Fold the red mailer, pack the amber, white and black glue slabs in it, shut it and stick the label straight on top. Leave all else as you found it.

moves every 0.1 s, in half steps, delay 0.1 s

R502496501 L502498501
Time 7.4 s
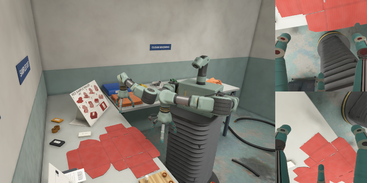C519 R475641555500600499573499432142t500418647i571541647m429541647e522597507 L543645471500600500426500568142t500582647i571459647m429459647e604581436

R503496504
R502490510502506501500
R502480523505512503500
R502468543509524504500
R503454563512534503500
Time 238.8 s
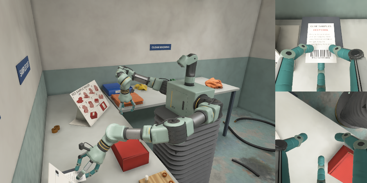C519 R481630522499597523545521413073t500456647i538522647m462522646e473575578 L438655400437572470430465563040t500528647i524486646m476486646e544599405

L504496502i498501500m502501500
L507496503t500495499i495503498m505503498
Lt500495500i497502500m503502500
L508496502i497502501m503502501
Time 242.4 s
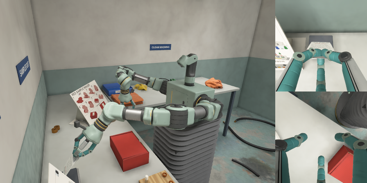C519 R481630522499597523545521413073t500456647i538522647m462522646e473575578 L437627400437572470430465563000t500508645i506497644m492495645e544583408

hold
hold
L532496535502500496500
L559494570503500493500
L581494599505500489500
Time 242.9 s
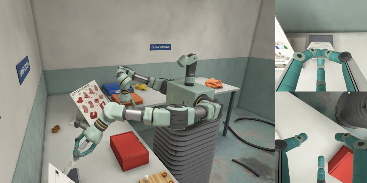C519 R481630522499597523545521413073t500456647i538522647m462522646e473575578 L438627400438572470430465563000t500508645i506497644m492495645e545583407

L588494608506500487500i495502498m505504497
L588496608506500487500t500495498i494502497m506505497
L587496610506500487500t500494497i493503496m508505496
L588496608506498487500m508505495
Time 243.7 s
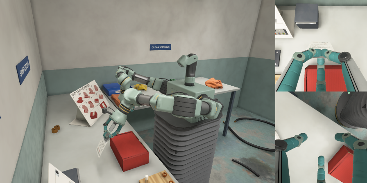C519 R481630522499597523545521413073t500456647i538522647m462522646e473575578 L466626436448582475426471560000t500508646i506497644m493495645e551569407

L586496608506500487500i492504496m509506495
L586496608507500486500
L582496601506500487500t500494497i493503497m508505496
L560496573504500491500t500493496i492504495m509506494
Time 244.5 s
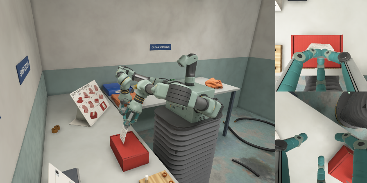C519 R481630523499597523545521413073t500456647i538522647m462522646e473575578 L487626464457588479423476559000t500508646i506498645m493495645e547561416

Li495502497
L495500496
L479506488500498500500
L465514481501496503500
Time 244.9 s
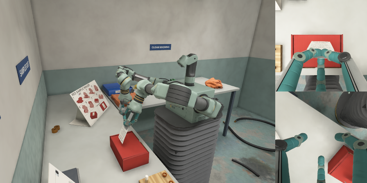C519 R481630522499597523545521413073t500456647i538522647m462522646e473575578 L487626464458588480423477559000t500508646i506498645m493495646e547561416

L457518479503496504500
L466520484503496504500
L486520491503496504500
L510518502504498502500
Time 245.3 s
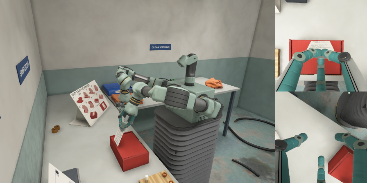C519 R481630522499597523545521413073t500456647i538522647m462522646e473575578 L481629461457588480422475557000t500508646i506497645m493495646e545565415

L532518513503498499500
L542520518504500497500
L550524521503500495500
L547530522504500491500
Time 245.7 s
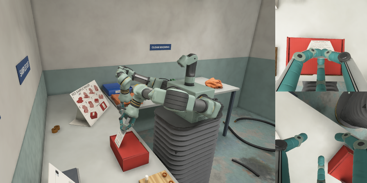C519 R481630523499597523545521413073t500456647i538522647m462522646e473575578 L483632462458588480421474555000t500508646i506497645m493495646e545567415

L543536521505500489500
L536540517505500489500
L530542512505500489500
L523540509505500489500
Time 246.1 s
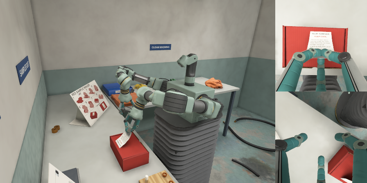C519 R481630523499597523545521413073t500456647i538522647m462522646e473575578 L490638466462591483420477555000t500508646i506497645m493495646e543570414

L515538505505500489500
L510536502505500489500
L506534501504500491500
L504526500503500493500
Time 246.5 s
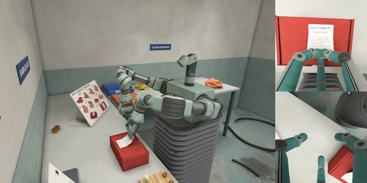C519 R481630523499597523545521413073t500456647i538522647m462522646e473575578 L493645467468594485418481554000t500508646i506497645m493495646e542575414

L503514499
hold
hold
hold
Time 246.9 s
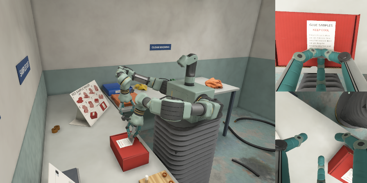C519 R481630523499597523545521413073t500456647i538522647m462522646e473575578 L494649467471595487418483554000t500508646i506498645m493495646e541577414

hold
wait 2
L501498498
hold
hold
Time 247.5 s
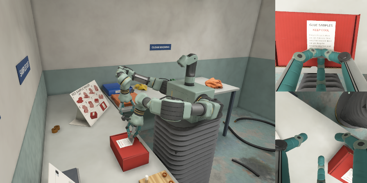C519 R481630523499597523545521413073t500456647i538522647m462522646e473575578 L493649467471595487418483554000t500508646i506498645m493495646e541577413

hold
L503498499502500496500t500497498i496501498m504503497
L501500498503500493500t500499499i499500499m502501499
L501502498505500489500t500501500i501500500m499500500
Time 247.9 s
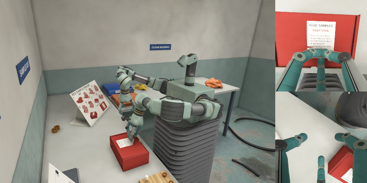C519 R481630523499597523545521413073t500456647i538522647m462522646e473575578 L493649467472595487418483554000t500508646i506498645m493495646e541578413

L499502497506502487500
L499504497506502487500t500502500i502499500m498499500
L499506497506502487500t500501500i500499500m499499500
L499510497507502486500t500506500i505497500m494496501
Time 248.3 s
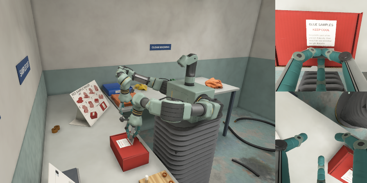C519 R481630523499597523545521413073t500456647i538522647m462522646e473575578 L493650467478597490417487554002t500510646i508497645m492495645e541579413

L499512497508502484500t500506500i505496501m493496502
L499514497509502482500t500511500i511492501m486492502
L497516496508502479500t500505500i505496501m487493503
L497516496508502479500t500508500i508495501m483490503
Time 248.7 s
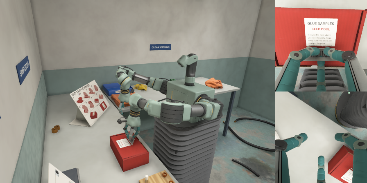C519 R481630523499597523545521413073t500456647i538522647m462522646e473575578 L493651467487599494417492555014t500517646i513493645m488493644e540581413

L498512499509502482500i505497501m488493502
L502506501508502484500t500507501i507496501m489493501
L504502500506502487500t500505500i505497500m491495500
L506502501505500489500t500506501i507496501m490495500
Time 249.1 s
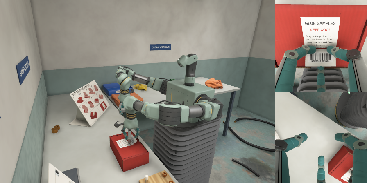C519 R481630522500597523545521413073t500456647i538522647m462522646e473575578 L492654466498600499417499555035t500524646i519489646m474484647e539583414

L506502501505500489500t500507501i508495501
L506502501t500510501i510494501m497498500
L506504501t500512501i512493501m503501500
L506504501t500512501i512492501m504502500
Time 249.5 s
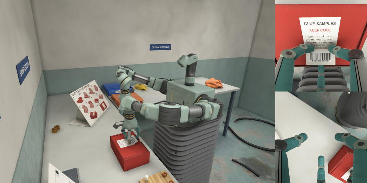C519 R481630523499597523545521413073t500456647i538522647m462522646e473575578 L493653467504600502417502556048t500528646i525486646m465480647e538584415

L506504501t500513501i513492501m501500500
L506504501t500512501i511492501m499500500
L506504501t500512500i512492500m497498500
L506504501
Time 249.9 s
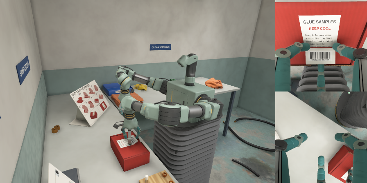C519 R481630523499597523545521413073t500456647i538522647m462522646e473575578 L494653467504600502417502556061t500540646i534481646m468481647e538584415

L507504499t500502500i509494501m498499500
Lt500499500
L505500498t500497501i505496502
L505490498t500496500i503497502
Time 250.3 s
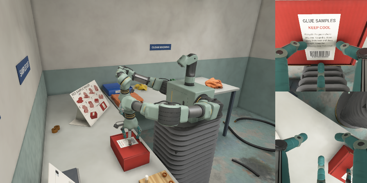C519 R481630523499597523545521413073t500456647i538522647m462522646e473575578 L494653467504600502417502556072t500547646i539478645m466480647e538584415

L505478498t500496500
L505466498t500496500i500499502
L501460498i495503500
L488466492498500504500i493505499
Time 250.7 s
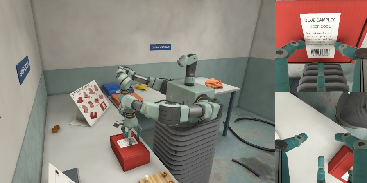C519 R481630522499597523545521413073t500456647i538522647m462522646e473575578 L494651467505600502417503556071t500542647i542475647m466480647e539582415

L473478487497500507500
L461488479494500513500
L459498478493500514500
L468512483494500513500
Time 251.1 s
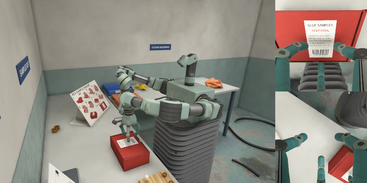C519 R481630523499597523545521413073t500456647i538522647m462522646e473575578 L490647465501600501417501556065t500541647i536479646m466480647e539579415

L479524488496500509500
L492528494
L497526496
L501522498
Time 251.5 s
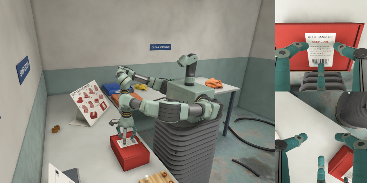C519 R481630523499597523545521413073t500456647i538522647m462522646e473575578 L485650463496600498417498556065t500541647i535480646m466480647e538581416

L503520499
hold
hold
hold
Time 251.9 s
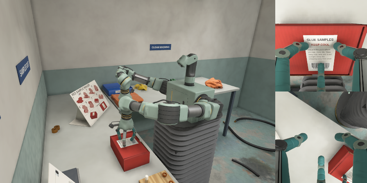C519 R481630523499597523545521413073t500456647i538522647m462522646e473575578 L485653463496600498417498555065t500541647i535480646m466480646e538583416

Lm498499501
hold
L503504499
Lm498499501
hold
Lm497499501
hold
L503498499
L503486499m497499502
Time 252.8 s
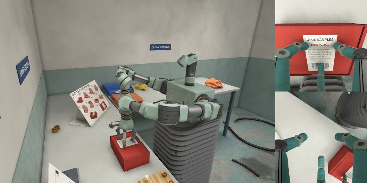C519 R481630523499597523545521413073t500456647i538522647m462522646e473575578 L485653463496600498417498556065t500541647i535480646m466480646e538583416

L503474499m496499502
L503462499m498499501
L506446501501500498500m501501499
L512420503503500495500m502501499
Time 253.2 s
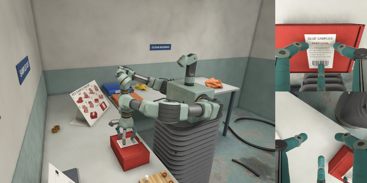C519 R481630522499597523545521413073t500456647i538522647m462522646e473575578 L485650463496600498417498556067t500541647i535480646m463479648e538581416

L516402508503500493500t500502500i501499500m500500499
L522398510503500493500
L526406510t500505500i504498500m497498500
L526414510m497498500
